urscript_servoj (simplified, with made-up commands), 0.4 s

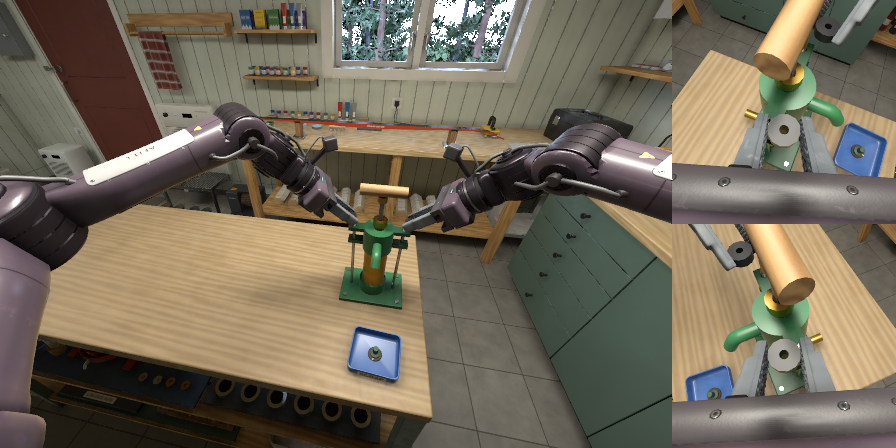R joints 117 44 -111 91 -39 31 86, 605 -75 261, 24 66 -71, 94 -35 0, 29. L joints 101 42 -87 85 -58 26 73, 608 61 260, 21 -68 -71, -95 -30 1, 28. Torso joints 744. Base. Camera 142 14 589, 79 13 -60, 16 -99 0
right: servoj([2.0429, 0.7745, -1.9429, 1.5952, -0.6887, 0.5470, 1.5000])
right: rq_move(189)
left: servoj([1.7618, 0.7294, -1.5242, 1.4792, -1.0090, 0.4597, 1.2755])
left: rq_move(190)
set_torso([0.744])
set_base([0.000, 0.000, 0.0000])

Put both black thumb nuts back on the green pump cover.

right: servoj([2.0198, 0.7158, -1.9579, 1.5107, -0.6595, 0.5766, 1.4727])
right: rq_move(254)
left: servoj([1.7575, 0.6721, -1.5450, 1.3904, -0.9975, 0.4749, 1.2320])
left: rq_move(255)
set_torso([0.745])
set_base([0.000, 0.000, -0.0004])
